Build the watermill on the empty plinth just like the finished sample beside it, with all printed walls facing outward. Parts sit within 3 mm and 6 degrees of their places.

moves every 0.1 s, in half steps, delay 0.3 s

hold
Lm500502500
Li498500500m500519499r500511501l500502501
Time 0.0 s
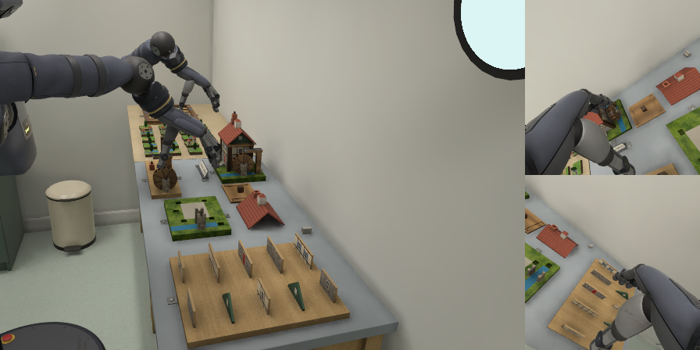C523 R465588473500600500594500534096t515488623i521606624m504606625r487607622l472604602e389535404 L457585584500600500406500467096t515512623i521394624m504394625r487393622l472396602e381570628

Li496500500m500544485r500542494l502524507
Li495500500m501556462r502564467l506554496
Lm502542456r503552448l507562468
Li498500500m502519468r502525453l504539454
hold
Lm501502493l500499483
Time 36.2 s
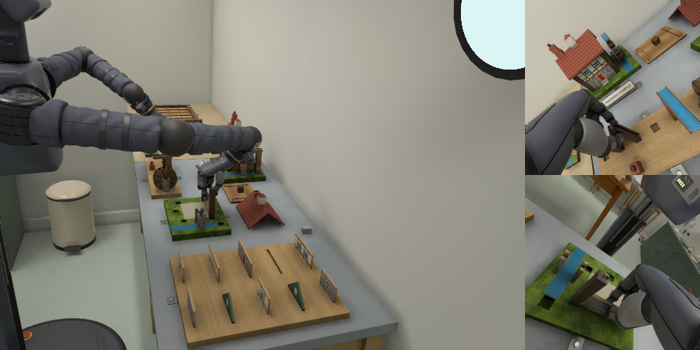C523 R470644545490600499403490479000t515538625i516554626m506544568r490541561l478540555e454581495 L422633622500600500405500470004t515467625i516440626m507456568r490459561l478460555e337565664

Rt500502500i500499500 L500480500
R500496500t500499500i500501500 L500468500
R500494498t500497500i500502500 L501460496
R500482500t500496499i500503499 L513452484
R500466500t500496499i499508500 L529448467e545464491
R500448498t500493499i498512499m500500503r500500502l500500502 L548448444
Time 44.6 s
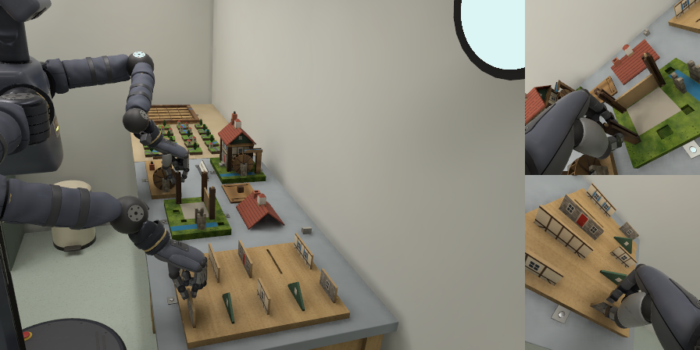C523 R472647434508599488597495523000t515538625i516554626m506544569r490541561l478540556e380572396 L445636556506600503405507470004t516467624i516440626m507456568r490459561l478460555e402562622

hold
hold
R500492500 Lt500498500i500503499
R500482500 L500498500t500501500i500501500
R500476500 Lt500502500i500498500
R499470504 L500496500t500502500i500497500
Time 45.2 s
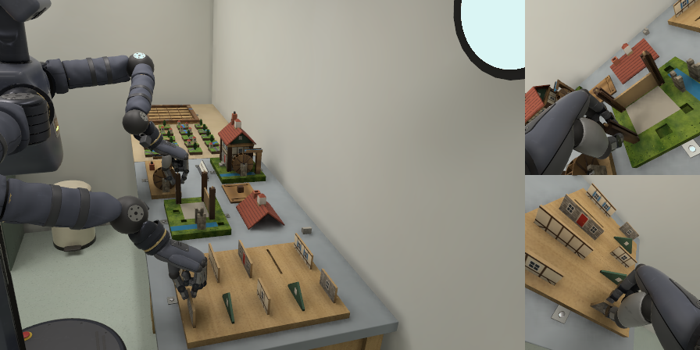C523 R472647434508599488597495523000t515538625i516554626m506544569r490541561l478540556e379572396 L445637556506600503405507470004t516467624i516440626m507456568r490459561l478460555e402562622

R498466522500506500500 L500482500t500503500i499495500
R495462544500516500500 L500466500t500507500i499491500m500500502r500500501l500500501e496474501
R496460573500526500500 L500446502t500505500r500500502l500500502e491460502
R493458595500534500500 L499432504500502500500i500496499
R492456611500540500500 L497434514500512502500m500500502r500500502
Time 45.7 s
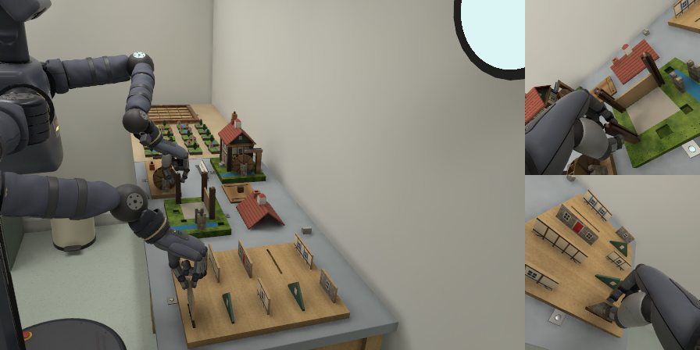C523 R472639437508599488598495520000t515538625i516554626m506544569r490541561l478540556e379572396 L445634556506600503405507470009t515471624i516437626m507456568r490459561l478460555e402559622

R492458621498542500500 L493444525500528502500r500500502l500500502
R491460625498544500500 L487456542500546500500m499500502r500500502
R491460627500544500500e672474596 L481466555500560502500m499500502r500500502e414482595
R489460624500544502500 L477474565500572502500l501500501e397490598
R490462620498544502500 L476480567500576502500m500500502e393490585
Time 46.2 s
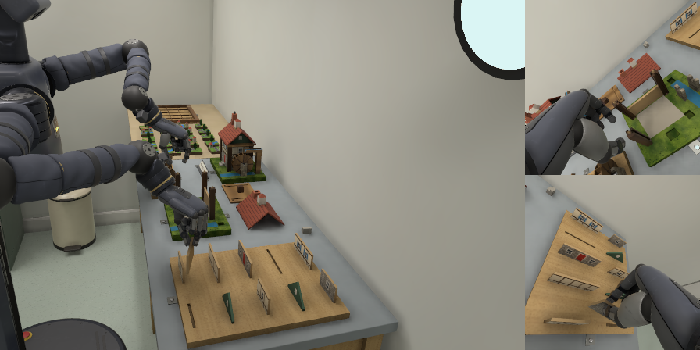C523 R470628465504599486599494485000t515538625i516554626m506544569r490541561l478540556e412571406 L444617559506600502401507485016t515475624i515431625m507456572r490459564l478460558e392550633

R490470608500538502500e609460636 L478486559500568502500l501501501e408492561
R492476592500534502500e575452623 L484492550500560502500
R494478582500532502500e552440615 L485496546502556502500
R494480582500530500500e536436615 L485496544502554500500e459540531
R493480584500530500500e522438613 L485500546500554500500e469568531
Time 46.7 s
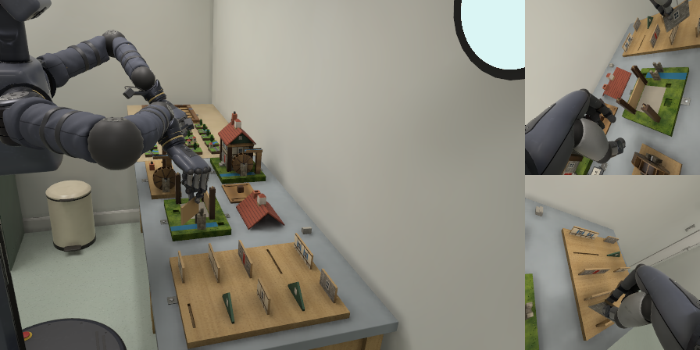C523 R467618497498599486586494449000t515538625i516554626m506544569r490541561l478540556e446560440 L437612576505600499412505547017t515475624i515431625m506456574r490459566l479461559e366548653

R492482590500532500500e511438618 L483504552500558500500e477580524
R491482604500536500500e497432636 L480506559502568502500e489570516
R491484615500540500500e482432651 L477508563502576502500e499548506
R490488618500542500500e469448655 L477510565502580500500e511528498
R490492618502542500500e470486641 L477514565502582500500e520518492
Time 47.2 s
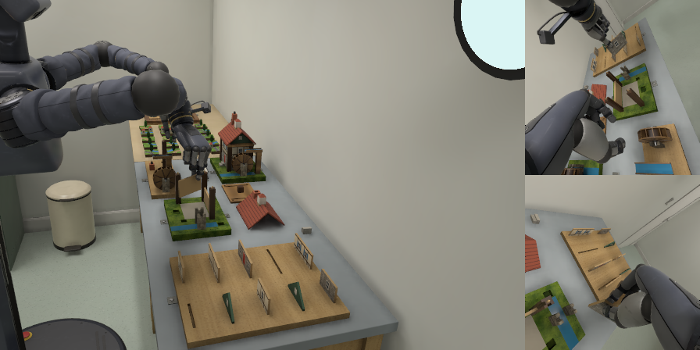C523 R464613521494599487566494425000t515538625i516554626m506544569r490541561l478540556e451542475 L433611589503600498449504586017t515475624i515431625m506456574r490459566l479461560e358564660

R492498611502540500500e476522618 L477516565502582500500e529514489
R494508593502534500500e483542595 L479516565504580501500e531510488
R495514566502524500500e491546565 L479518563504580501500e531498486
R496516540502514500500e499542536 L477520563504580501500e531494486
R498518518500506500500e502532519 L477518565506580499500e527496487
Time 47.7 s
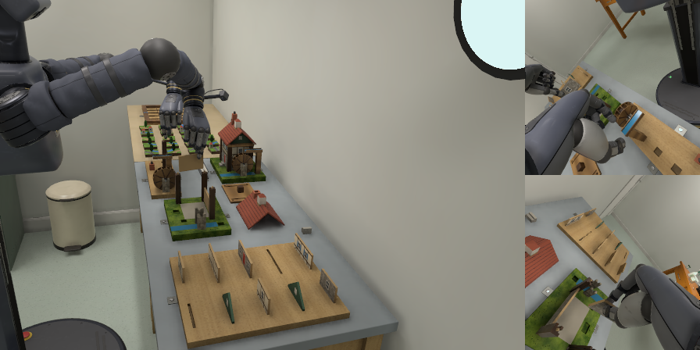C523 R461611553489599490532494405000t515538625i516554626m506544569r490541561l478540556e444541510 L426615608501600497521503598017t515475624i515431625m506456574r490459566l479461560e363570658

R499518504500502500500 L479520563506578499500e518492489
R500516498 L480522559504572499500e516474491
R500512498e507514495 L483520552504562499500e510464492
L488518538504546499500e509470494
L491520525504530501500e505478495
